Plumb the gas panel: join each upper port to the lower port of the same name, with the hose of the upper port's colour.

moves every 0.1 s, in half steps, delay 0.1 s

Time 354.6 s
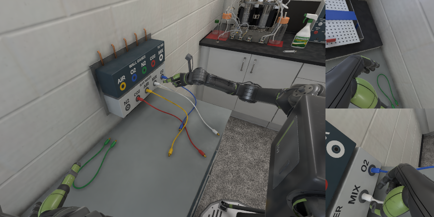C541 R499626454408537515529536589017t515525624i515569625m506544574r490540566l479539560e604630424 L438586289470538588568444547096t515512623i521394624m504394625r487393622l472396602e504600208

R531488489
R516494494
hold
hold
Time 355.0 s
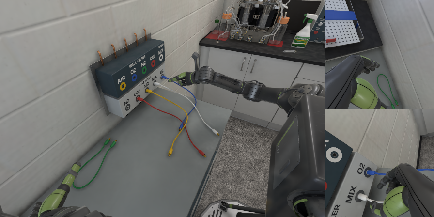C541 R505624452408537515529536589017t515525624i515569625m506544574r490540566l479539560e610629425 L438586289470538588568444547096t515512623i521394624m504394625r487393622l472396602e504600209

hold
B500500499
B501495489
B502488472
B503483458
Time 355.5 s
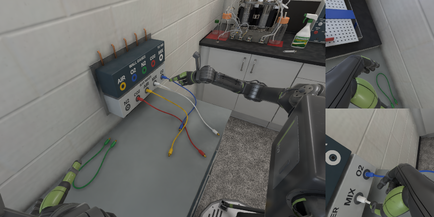C541 R508623454409537517531536588017t515525624i515569625m506544574r490540566l479539560e611629426 L438586293472537588569444546096t515512623i521394624m504394625r487393622l472396602e503600210

B503482456
R504500505 B503485466
B501493484
hold
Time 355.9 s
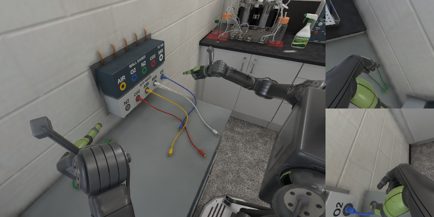C541 R529624473411537527541537584017t515525624i515569625m506544574r490540566l479539560e628629430 L441586321482538591574445538096t515512623i521394624m504394625r487393622l472396602e495600229

hold
hold
hold
hold
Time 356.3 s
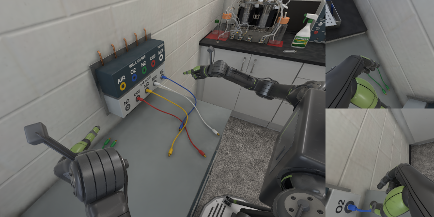C541 R528623470411537527541536584017t515525624i515569625m506544574r490540566l479539560e628629430 L440586317482537591574444538096t515512623i521394624m504394625r487393622l472396602e495600229

hold
hold
hold
hold
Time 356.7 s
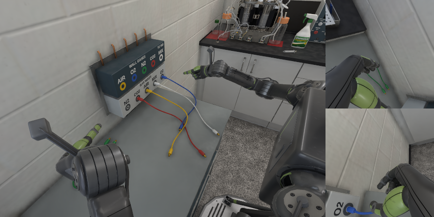C541 R528624471411537527541536584017t515525624i515569625m506544574r490540566l479539560e629629430 L441586318482538591574444538096t515512623i521394624m504394625r487393622l472396602e495600229

hold
Li499500500m500507500r500502500
Li497500500m500533494r500520501l501508504
Li495500500m501555473r501552487l503537506
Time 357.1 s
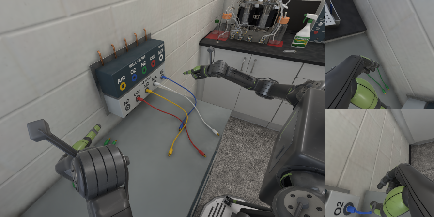C541 R528624471411537527541536584017t515525624i515569625m506544574r490540566l479539560e629629430 L441586318482538591574444538096t515512623i520394624m504406625r487399622l472397603e495600229

Li495500500m502550457r502562457l507561486
Lm502527461r502541447l506553460
Ll504526456
Lm500502493r501501488l500503474
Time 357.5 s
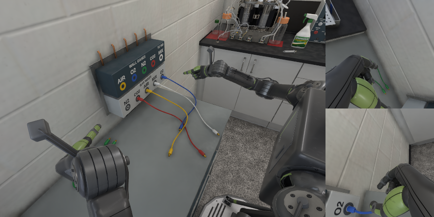C541 R528623471411537527541536584017t515525624i515569625m506544574r490540566l479539560e629629430 L441586318482538591574444538072t515512623i515395624m506456581r489460575l479461579e495600229

Lm500500495r501500498l500500492
Lr500500498l501500498
Lr500499496l501500496
Lr500500498l500499497
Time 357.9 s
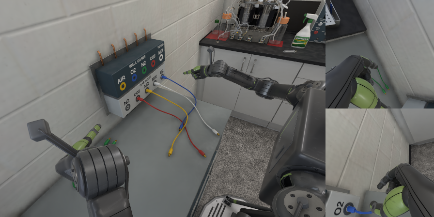C541 R528623471411537527541536584017t515525624i515569625m506544574r490540566l479539560e629629430 L441586318482538591574444538072t515512623i515395624m506456575r490460568l479462563e495600229

Lr500500499l500499498
L502498501t500493502i500512502
L501502506502502504500t500488502i500517502
L500508512503506507500t500489501i500515501
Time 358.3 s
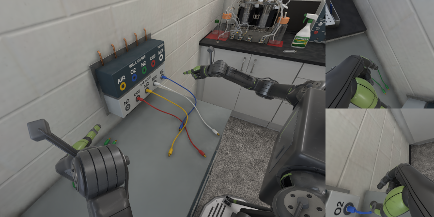C541 R528623471411537527541536584017t515525624i515569625m506544574r490540566l479539560e629629430 L441586318482537591574444537065t515509624i515402625m506456575r490460566l479461560e495600229

L496520521506510513500t500489500i500511500
L492530531507514519500t500491500i500511500
L489540538504516519500t500490500i500511500
L487544546498520518500t500490500i500511500
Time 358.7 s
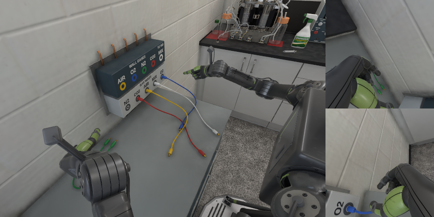C541 R528623471411537527541536584017t515525624i515569625m506544574r490540566l479539560e629629430 L439591324486532594583451529042t515495625i515419626m506456575r490460566l479461560e496603228

L485548550490522515500t500491500i500511500
L485550550482520512500t500491500i500506500
L487550549477520509500t500491500i500504500
L490548548475520510500t500494500
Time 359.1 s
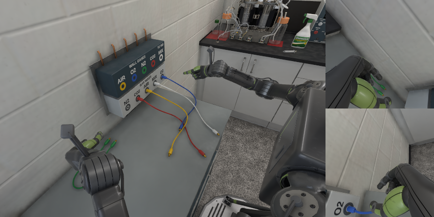C541 R528624471411537527541536584017t515525624i515569625m506544574r490540566l479539560e629629430 L436604336499542591591463518024t515482625i515430626m506456574r490460566l479461560e492610237

L489550550475520510500t501486497i502517496m500500498r500500498l500500499
L486554551476522511500t500496500i500501500m500500499r500500499
L485560552479524515500m500500501
L487564553482524517500t499503501m500500501r500500501
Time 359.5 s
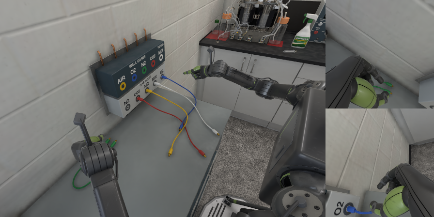C541 R528623471411537527541536584017t515525624i515569625m506544574r490540566l479539560e629629430 L433617347510558581596474507014t515474624i516434625m506456574r490460565l479461559e488613248

L486570555486526517500l500500501
L486574555490526520500
L489576555493526522500
L490578553494526520500
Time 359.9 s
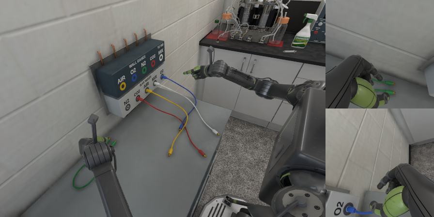C541 R528624471411537527541536584017t515525624i515569625m506544574r490540566l479539560e629629430 L430632358516565574599485491016t515475625i515432626m506456574r490460566l479461560e488617256

L490578548495524518500
L491578544496522517500
L493570533499516513500
L495560523499510509500
